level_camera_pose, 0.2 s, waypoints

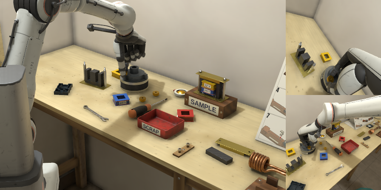R -68 712 1706, 0 100 1, 19 -1 98, 10, tips 21 43 176, 22 87 179, 9 62 105, -14 57 94, -30 56 84. Base. Camera 799, 0 43 90, 100 -1 0
R483678676500600501519499598010t500500500i500500500m500500500r500500500l500500500 B500500500

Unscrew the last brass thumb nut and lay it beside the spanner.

R483678676500600501508499600000t501513498i502490496m500500496r500500496l500500496
